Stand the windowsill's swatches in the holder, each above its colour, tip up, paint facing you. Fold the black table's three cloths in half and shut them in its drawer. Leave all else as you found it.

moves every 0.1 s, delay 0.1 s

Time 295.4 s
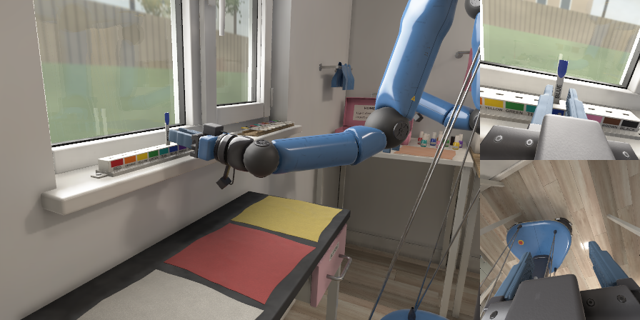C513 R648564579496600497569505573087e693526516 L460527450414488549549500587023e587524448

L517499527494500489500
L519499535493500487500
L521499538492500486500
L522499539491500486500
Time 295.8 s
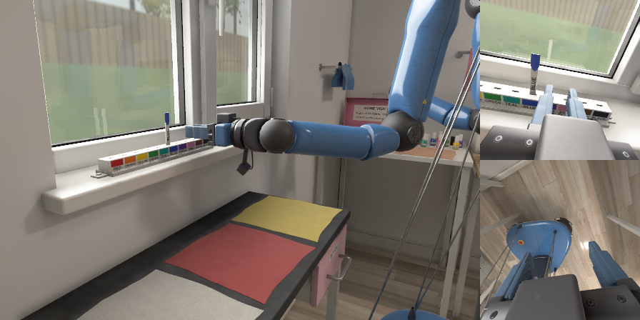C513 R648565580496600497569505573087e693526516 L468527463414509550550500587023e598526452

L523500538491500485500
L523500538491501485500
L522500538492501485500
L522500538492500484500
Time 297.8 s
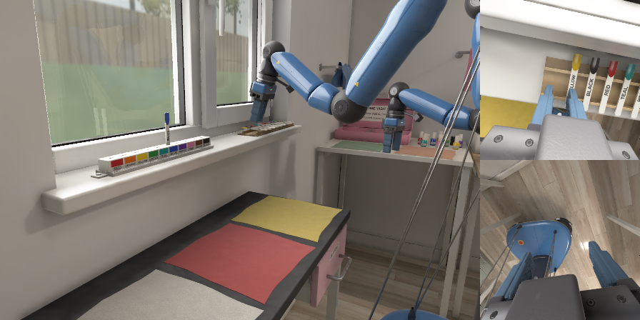C513 R648565580496600497569505573087e693526516 L511532547480597511550501587023e572512491

L501509508499500497500
L500509504
L499510501500500499500
L499510500499500498500
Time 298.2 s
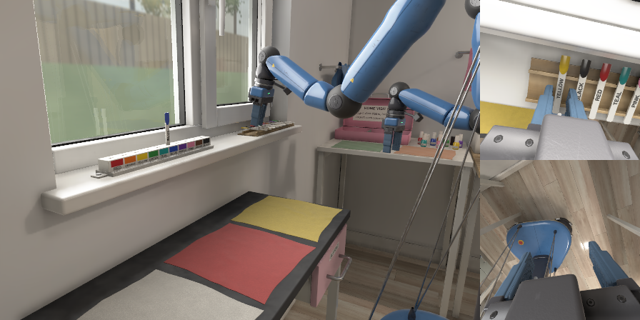C513 R648565580496600497569505573087e693526516 L511536551483598509550500587023e571510492

L499510500
L499509501
hold
L500501500
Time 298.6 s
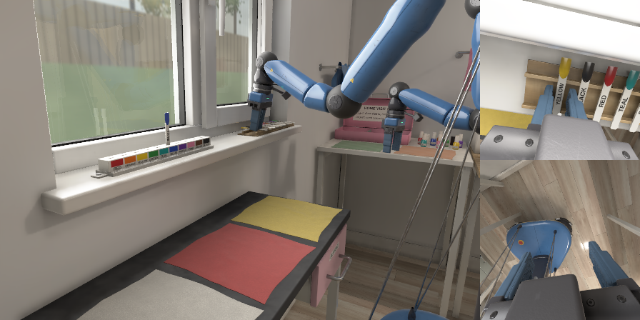C513 R648565580496600497569505573087e693526516 L511540551485599508550500587023e571511492

hold
hold
L500500500500500499497
hold
L500499500500500500500
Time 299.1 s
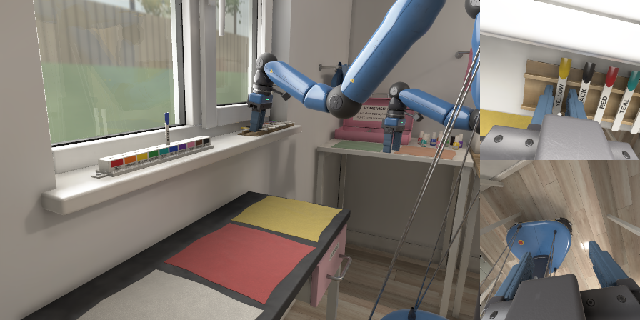C513 R648565580496600497569505573087e693526516 L510540551486599508550500587023e571510492

L500499500500500500497
L500500500500500500497
L500500499500500500497
L500500499500500500497
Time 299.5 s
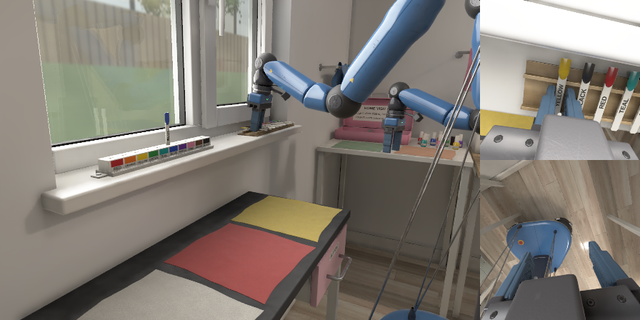C513 R648565580496600497569505573087e693526516 L510540551486599508550500587015e571510492

L500500500500500500497
L500500500500500500497
L500499500500500500497
hold
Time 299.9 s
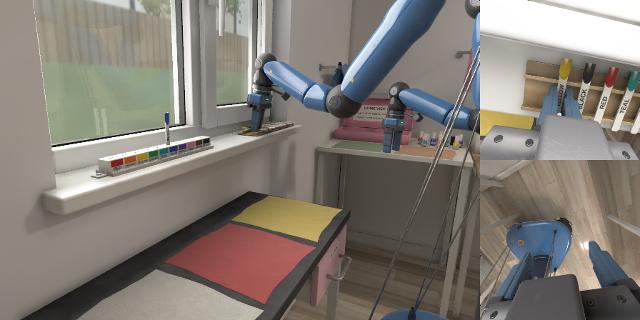C513 R648565580496600497569505573087e693526516 L510540551486599508550500587011e571510492

hold
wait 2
L501493499501500502500
L502485498501500503500
L503483494502500504500
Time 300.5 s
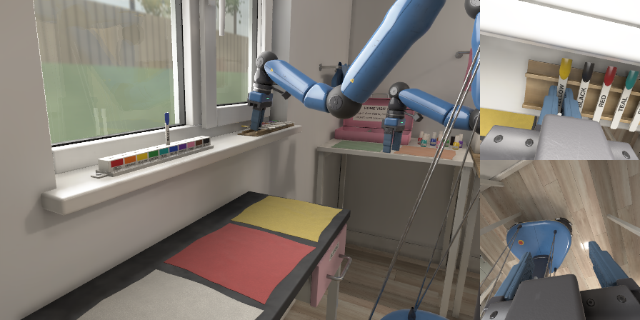C513 R648565580496600497569505573087e693526516 L511537550484598509550500587011e571511492

L503483489503500506500
L504484481505500509500
L504484473506500511500
L502485465507500512500
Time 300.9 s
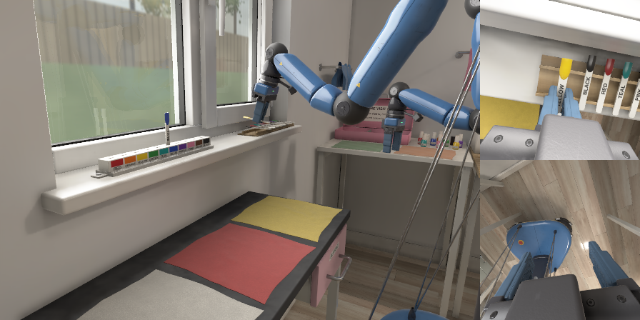C513 R648565580496600497569505573087e693526516 L512530542471594516550501587011e577516484

L498486461508500514500
L489490459509500515500
L480494458508500515500
L476497458508500514500
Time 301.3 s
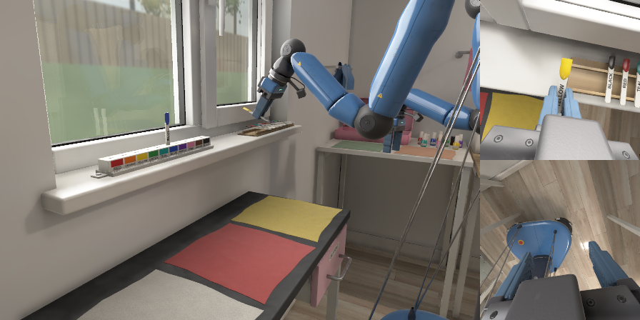C513 R648564579496600497569505573087e693526516 L508525524451583528550500587011e588524469

L476497457508500514500
L476496457508499515500
L476496457508499515500
L477496458508500514500
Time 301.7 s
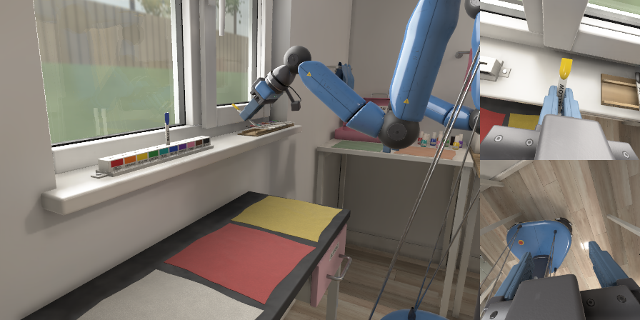C513 R648565580496600497569505573087e693526516 L497524505435566537550500587011e599526458

L477496457508500514500
L477496457508500515500
L477496458508500515500
L475497458508499513500
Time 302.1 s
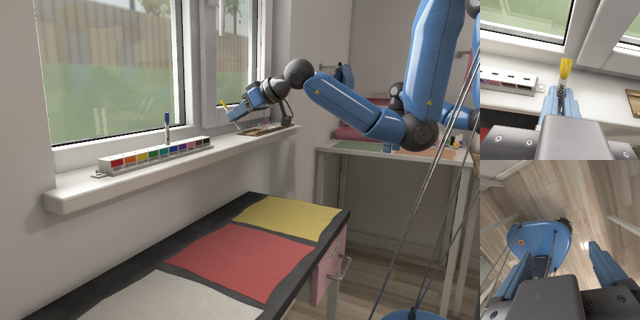C513 R648565580496600497569505573087e693526516 L487522486423545545550500586011e606527454

L474497458507499512500
L473497459506500511500
L472498460505500509500
L472498461505499509500
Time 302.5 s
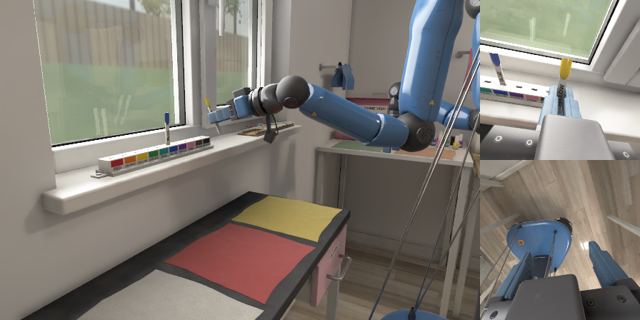C513 R648565580496600497569505573087e693526516 L475521467417527548550500587011e600526453

L472498461505500509500
L472498460505500509500
L472497460505500509500
L472497460505499509500
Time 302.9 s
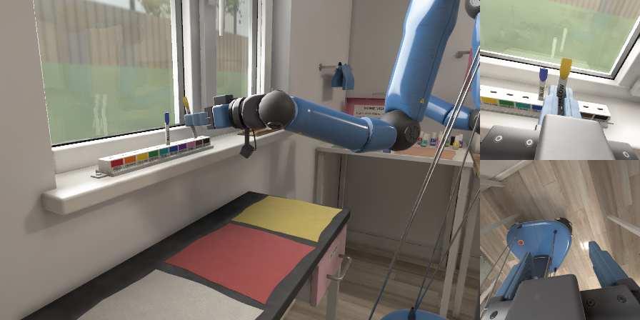C513 R648565580496600497569505573087e693526516 L462520450414511550550500587011e587524447

L472498460505499508500
L474498462505500508500
L476498466504500508500
L477500475504499507500
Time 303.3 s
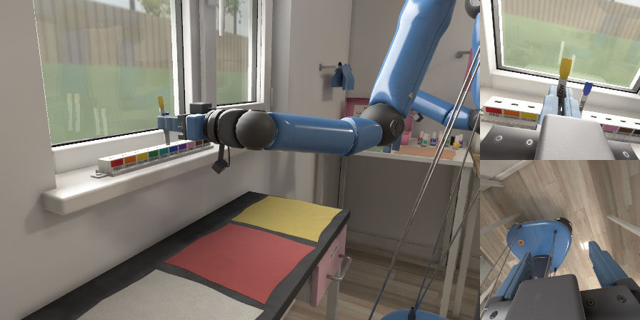C513 R648565579496600497569505573087e693526516 L451519433413496550550500587011e574519438

L478501485504499506500
L480503495503500505500
L482505503502500505500
L486505506502499504500
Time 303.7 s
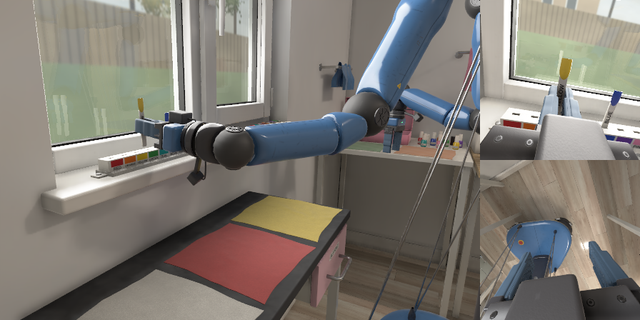C513 R648565579496600497569505573087e693526516 L442520429414486549550500587011e563513434

L490504505502499502500
L495502503501500501500
L499500501
L500499500
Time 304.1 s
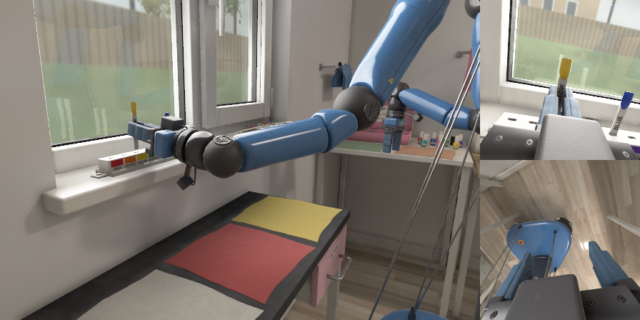C513 R648565580496600497569505573087e693526516 L439521431414483549549500587011e560511434

hold
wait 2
L500501501
L500502501
L500502501
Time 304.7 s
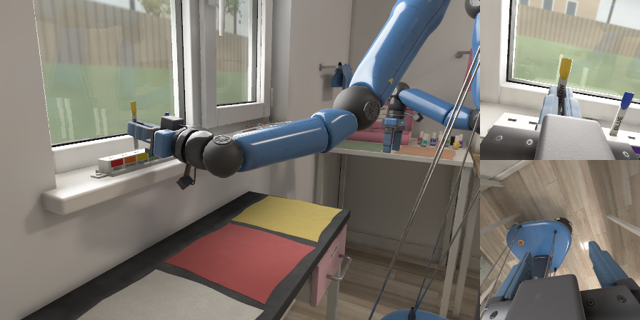C513 R648565580496600497569505573087e693526516 L439522431414483549549500587011e560511434

L500502500
L500502500
L500502500
L500503500
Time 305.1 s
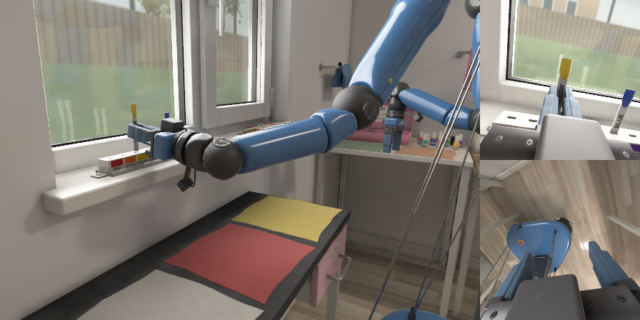C513 R648565580496600497569505573087e693526516 L439523431414483549549500587011e559511433

L500504500
L500505500
L500507500
L499500500
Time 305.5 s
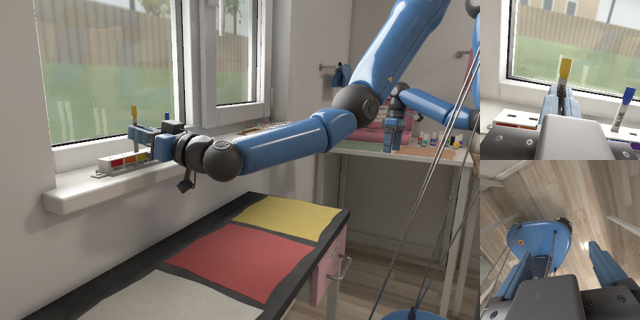C513 R648564580496600497569505573087e693526516 L439523431414483549549500587011e559510433

hold
hold
hold
hold
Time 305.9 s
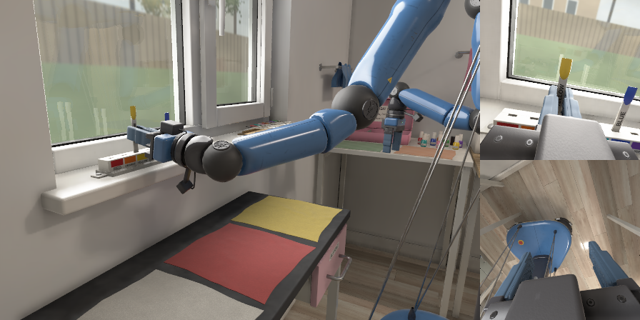C513 R648565579496600497569505573087e693526516 L438524431414483549549500587011e559510433

hold
hold
L501500500
L501499500
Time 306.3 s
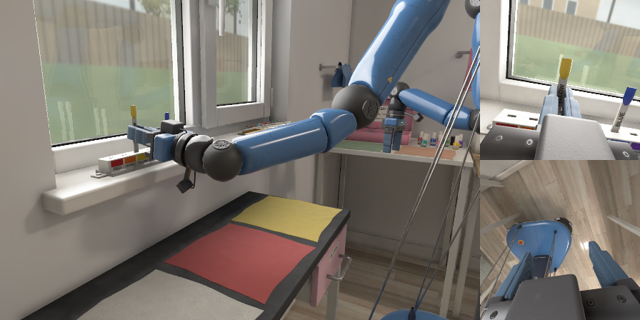C513 R648565580496600497569505573087e693526516 L439523431414483549549500587011e559510433

hold
L501499500
L501501500
L501502500
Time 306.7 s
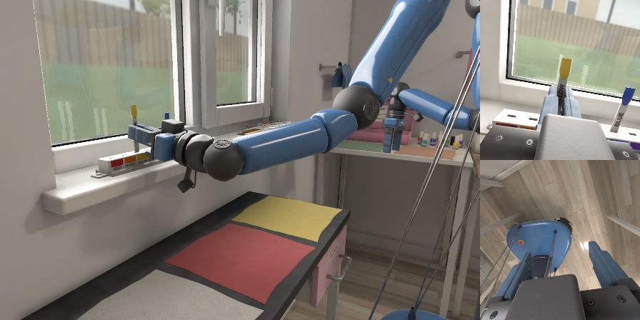C513 R648565580496600497569505573087e693526516 L439523431414483549549500587011e559511433

L500503500
L500504500
L500504500
L500504500
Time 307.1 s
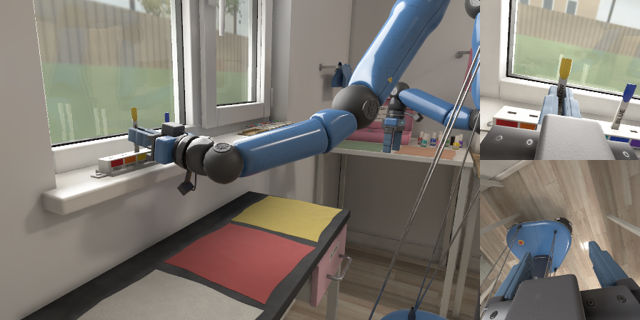C513 R648565579496600497569505573087e693526516 L439525431414483549549500587011e559510433

L500504500
L500505500
L500505500
L500505500
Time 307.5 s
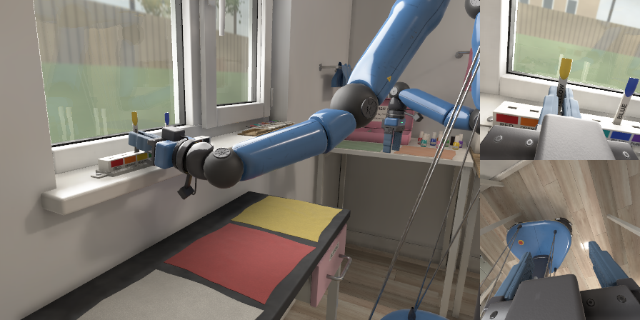C513 R648565579496600497569505573087e693526516 L439527431414483549549500587011e558509433

L500505500
L501505500
hold
hold
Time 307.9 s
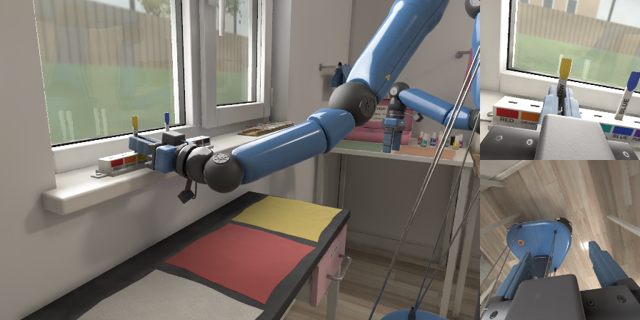C513 R648565580496600497569505573087e693526516 L439529431414483549549500587011e557509432

L500501500500500500512
hold
hold
hold
hold
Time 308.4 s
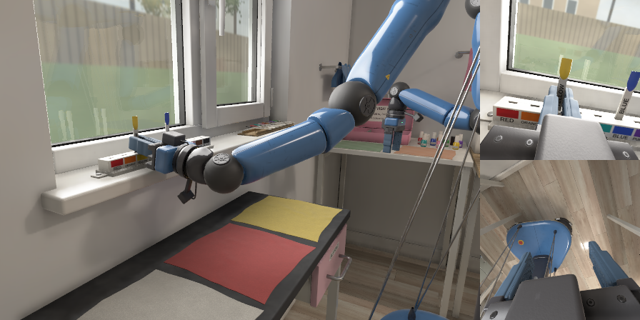C513 R648565580496600497569505573087e693526516 L439529431414483549549500587018e557509432

hold
hold
hold
hold
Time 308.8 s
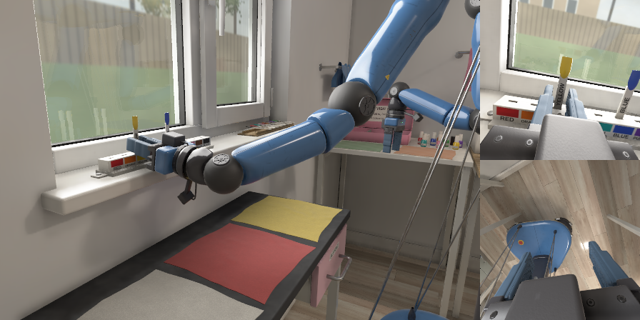C513 R648565580496600497569505573087e693526516 L439529431414483549549500587023e557509432

hold
L506498497
L513495493499501499500
L519493491498501498500
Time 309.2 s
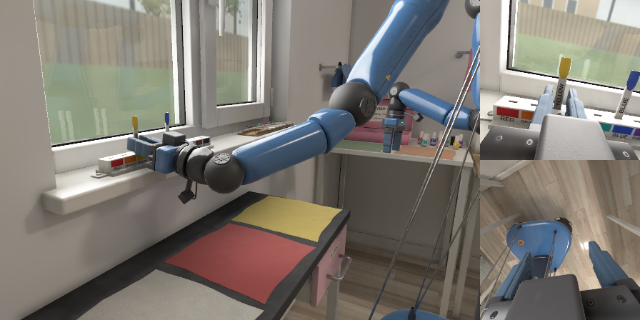C513 R648565580496600497569505573087e693526516 L441529430414484549549500587023e560511433

L522492492498500497500
L521495505497500495500
L519498521496500493500
L520499533495500491500
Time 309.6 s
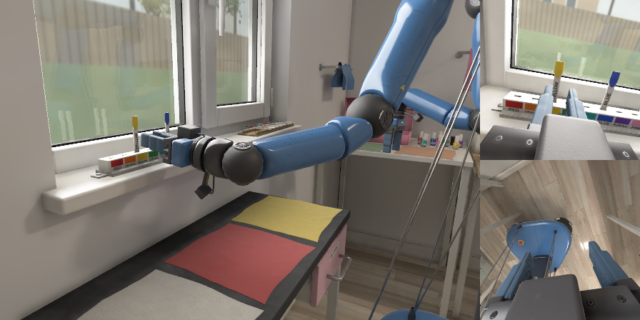C513 R648564579496600497569505573087e693526516 L450527430414492550550500587023e572518438

L522499539494500489500
L524499542494501489500
L525499543493501489500
L525499543493500488500
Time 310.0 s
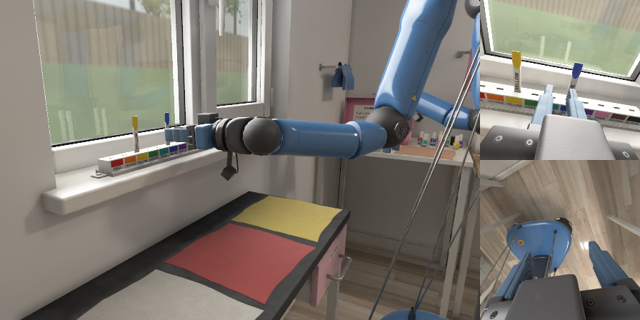C513 R648565580496600497569505573087e693526516 L460527448414511550550500586023e587524447

L524499542493500488500
L524499542493500488500
L525500543494500488500
L525500542494500488500
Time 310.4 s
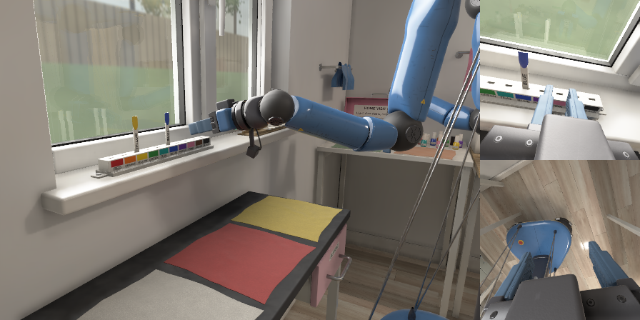C513 R648565580496600497569505573087e693526516 L471526467418532547550500587023e597526453

L525499542493501488500
L525499542493501488500
L525500542493500488500
L526500542493500488500
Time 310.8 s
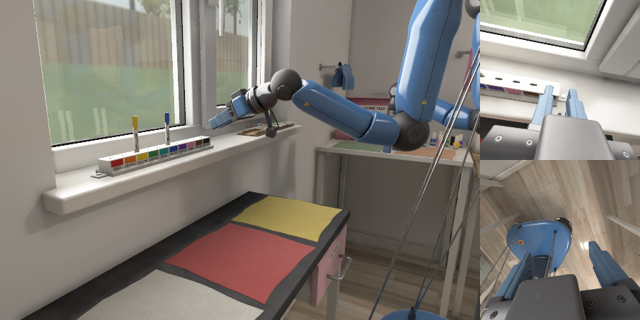C513 R648565580496600497569505573087e693526516 L482526486425551543550500587023e599526455

L526499542493500488500
L526499542493501488500
L526499542494501487500
L526499542494500487500
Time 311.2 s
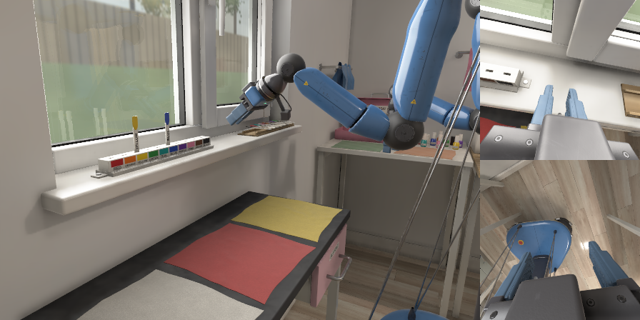C513 R648565580496600497569505573087e693526516 L494526505436568536550500587023e594526459

L526499542493500488500
L526498542493501488500
L526498542493501487500
L524501543493500487500
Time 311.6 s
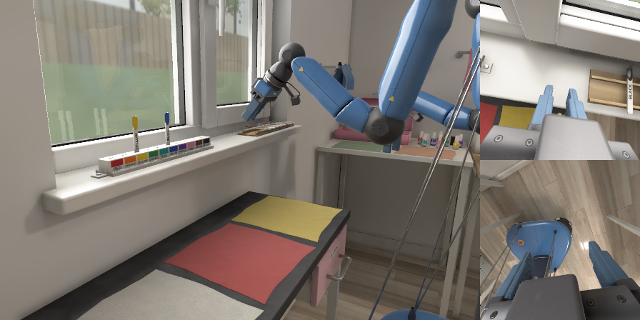C513 R648565579496600497569505573087e693526516 L505525523450582528550500587023e586523470

L521503544493500487500
L515508544493501487500
L510512543493501487500
L507513538494500488500
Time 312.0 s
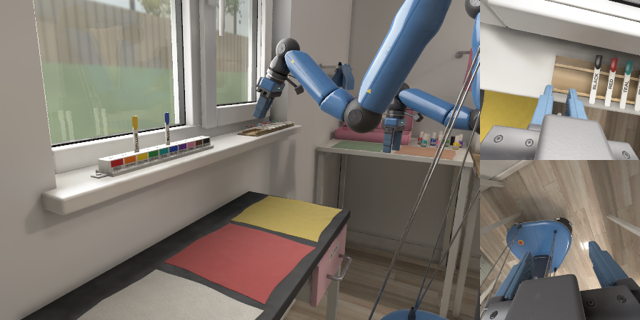C513 R648565580496600497569505573087e693526516 L513528543468593518550500587023e577516486

L505511532495500490500
L504509524496500493500
L503508516497500495500
L501509509499500497500
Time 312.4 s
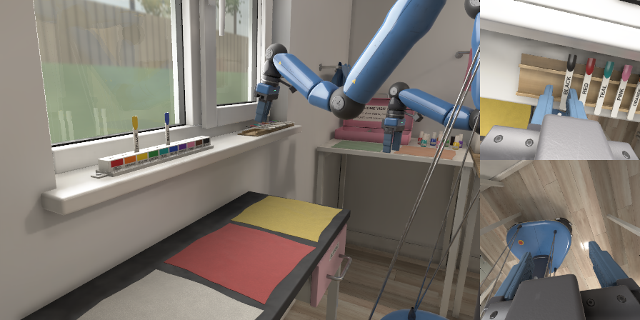C513 R648565580496600497569505573087e693526516 L515533556481598511549500587023e573510495

L499510504500501498500
L498510501
L499510500500500499500
L499510500499500499500
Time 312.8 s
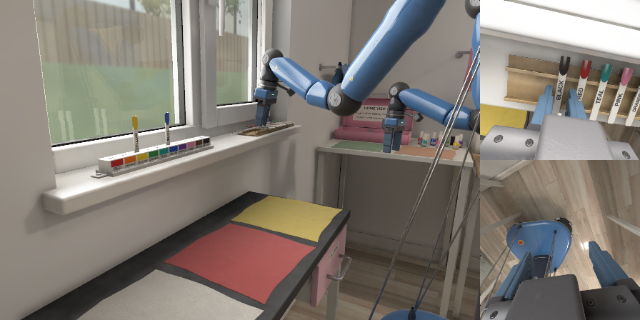C513 R648565580496600497569505573087e693526516 L515537558484598510550500587023e572509495

L499508501499500499500
L500505501
L500501500
hold
